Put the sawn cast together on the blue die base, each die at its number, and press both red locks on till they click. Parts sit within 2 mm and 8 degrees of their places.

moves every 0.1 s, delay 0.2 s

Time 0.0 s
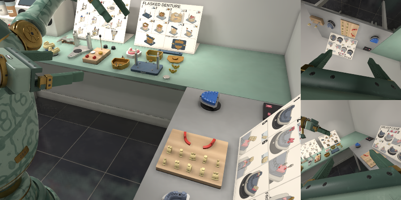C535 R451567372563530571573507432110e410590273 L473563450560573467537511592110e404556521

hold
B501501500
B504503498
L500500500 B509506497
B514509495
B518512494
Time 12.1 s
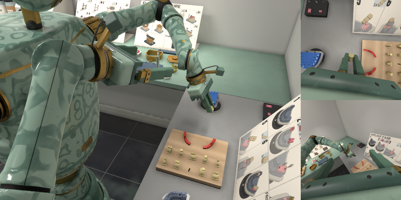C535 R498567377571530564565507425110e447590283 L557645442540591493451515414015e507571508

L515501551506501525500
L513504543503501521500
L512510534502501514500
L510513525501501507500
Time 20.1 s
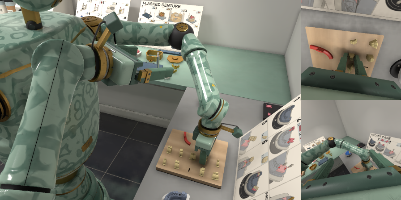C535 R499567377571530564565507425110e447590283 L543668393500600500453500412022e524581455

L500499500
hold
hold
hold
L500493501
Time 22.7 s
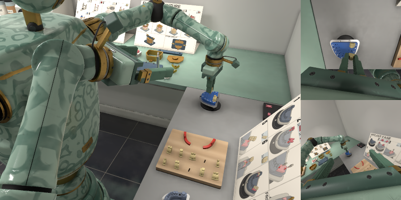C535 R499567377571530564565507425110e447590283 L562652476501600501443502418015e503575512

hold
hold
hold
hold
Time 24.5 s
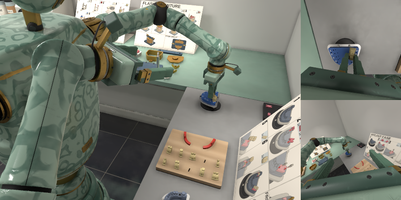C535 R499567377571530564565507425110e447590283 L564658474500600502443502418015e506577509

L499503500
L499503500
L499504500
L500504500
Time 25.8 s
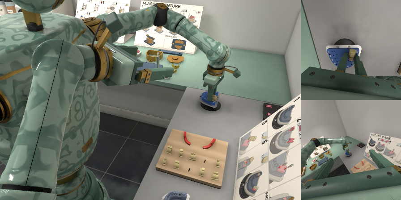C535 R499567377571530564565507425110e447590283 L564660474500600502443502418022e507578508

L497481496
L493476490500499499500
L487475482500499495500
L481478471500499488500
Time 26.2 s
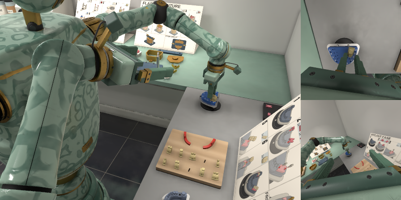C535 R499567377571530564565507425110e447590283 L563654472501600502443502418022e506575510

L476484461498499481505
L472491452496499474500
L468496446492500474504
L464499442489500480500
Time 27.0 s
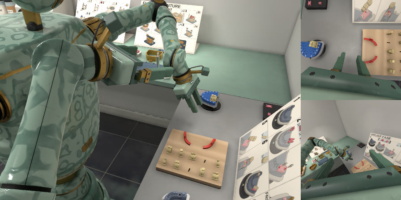C535 R498567377571530564565507425110e447590283 L539647433542590489449513415035e508572506

L457511453507499527500
L462513458508499523500
L470515465507499517500
L478518474504499510500
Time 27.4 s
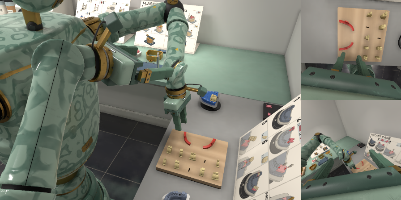C535 R499567377571530564565507425110e447590283 L520652411507600497449501414035e520568482

L485519483502500506500
L492518491
L497513496
hold
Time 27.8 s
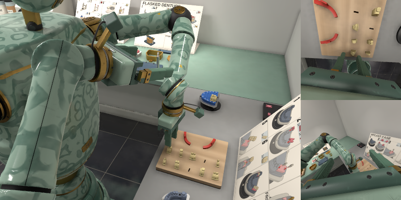C535 R499567377571530564565507425110e447590283 L515660404500600500449500414035e523572469

hold
hold
hold
L497503500500499500500
L496507499500498500495
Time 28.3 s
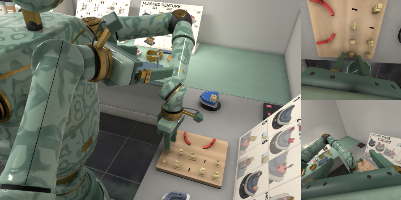C535 R499567377571530564565507425110e447590283 L515661404500600500449500414035e523574469

L496510499500498500500
L499511500500499500495
L500510500
L500509500500500500496
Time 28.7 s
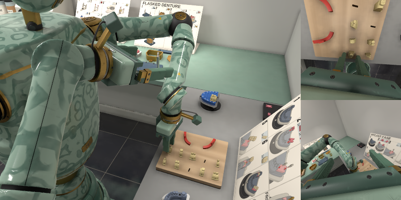C535 R499567377571530564565507425110e447590283 L514665404500600500451500413026e523576467

L499506500
hold
hold
L500500500500500500478
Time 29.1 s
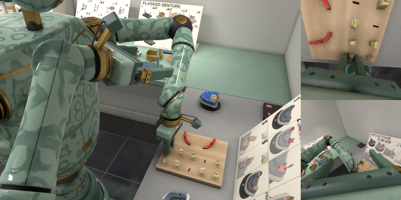C535 R499567377571530564565507425110e447590283 L514667404500600500451500413022e523578467

hold
hold
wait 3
L500493501
L501486502499500499500
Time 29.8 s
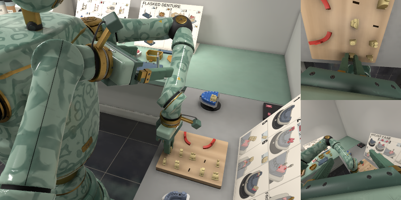C535 R498567377571530564565507425110e447590283 L514667404500600500451500413015e523578467

L503479506499501498500
L507476511498501497500
L514474518496502493500
L520476526493502488500
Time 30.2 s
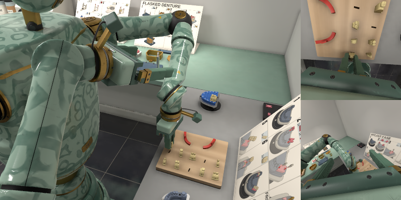C535 R498567377571530564565507425110e447590283 L516659407503600497450500413015e522573472

L527479535492503481500
L533482542492503476500
L536485547496503476500e471505559
L537488551501502478500e468509554
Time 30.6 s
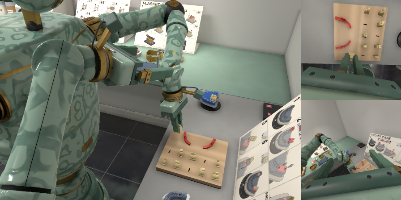C535 R498567377571530564565507425110e447590283 L526651420526596487447503415015e515571494

L537491553506502485500e467515547
L535493555509502494500e468512539
L533495557511502505500
L531495556512503514500
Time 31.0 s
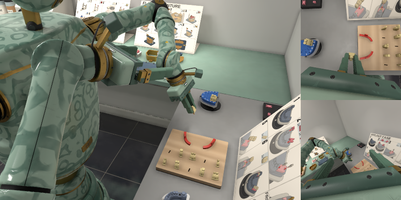C535 R498567377571530564565507425110e447590283 L541647442545589491446519418015e501576514

L528497553510503522500
L525499548506503525500
L521502541503502522500
L518505535501502517500
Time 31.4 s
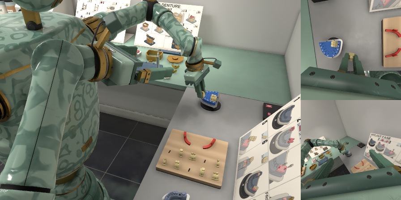C535 R498567377571530564565507425110e447590283 L553646465519598501437513423015e497575518

L515509528501502510500
L512513520500501505500
L507514512
L503513505500500500500
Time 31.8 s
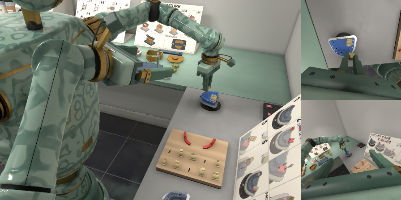C535 R499567377571530564565507425110e447590283 L559651478501600501434501425015e500575515

L501508501
L500504500
L500501500
hold
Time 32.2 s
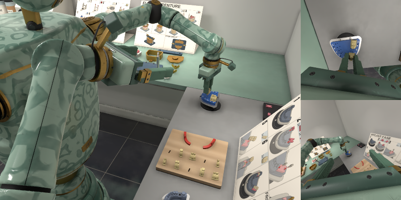C535 R499567377571530564565507425110e447590283 L560654478501600501434502425015e501577515

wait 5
L499499500
hold
hold
hold
L500500499
L502502498501500501500
L503503497
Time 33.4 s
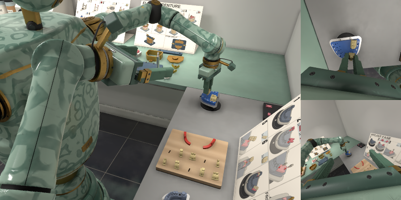C535 R498567377571530564565507425110e447590283 L560654478501600501434502425015e501577515

L503504497501500501500e505497494
L502503497e507498493
L502503497e506498494
L502503498e504501496
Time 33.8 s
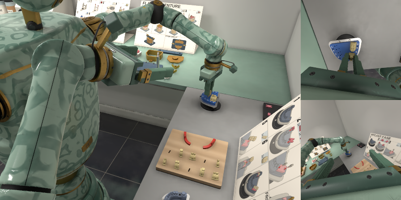C535 R498567377571530564565507425110e447590283 L561656477500600502434502425015e504576512

L501502499
L500502500
L500502500
L501502499
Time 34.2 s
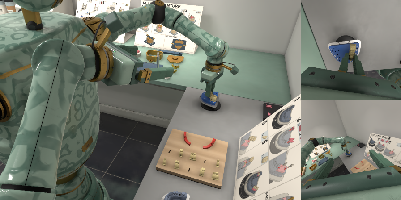C535 R498567377571530564565507425110e447590283 L562657476500600502434502425015e504576511

L500502499
L499502500
L500503500500500500500
L500503500
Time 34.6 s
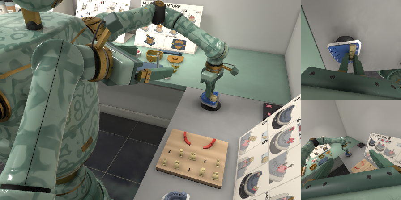C535 R498567377571530564565507425110e447590283 L562658476500600502434502425015e505577511

L499504500
L499504500
L500503500
hold
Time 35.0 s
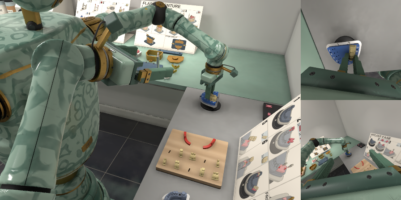C535 R499567377571530564565507425110e447590283 L562659476500600502434502425015e505577510

hold
L500501500500500500515
L500501500500500500507
hold
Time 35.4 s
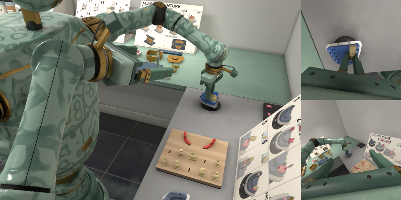C535 R499567377571530564565507425110e447590283 L562660476500600502434502425028e505577510

hold
hold
L499494500
L498487499
L496480494
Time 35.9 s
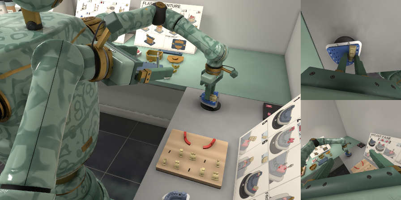C535 R499567377571530564565507425110e447590283 L562660476500600502434502425022e505577510

L492475488500499498500
L486476477500498493500
L481480467500497486503
L476486457497495478500
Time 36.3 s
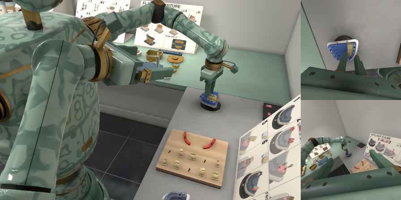C535 R499567377571530564565507425110e447590283 L560651473502600502435503424022e502574513

L473491448494494473505
L469496442489495476500e503499497
L466500439486495483504e513499486
L464502439486495492500
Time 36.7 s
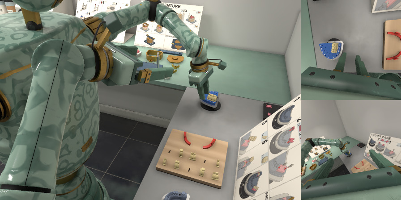C535 R498567377571530564565507425110e447590283 L549646450538592497445520419029e500574515

L461504440487495500503
L460505441489495508500
L458506441492495515500
L458507444499494522500e529487436
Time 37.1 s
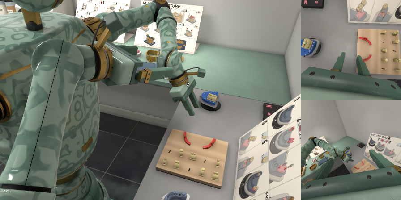C535 R498567377571530564565507425110e447590283 L533647425542589484453507412036e511574502

L459509448506494527500
L462510452510495525500
L465513458511496520500
L473516467508496514500
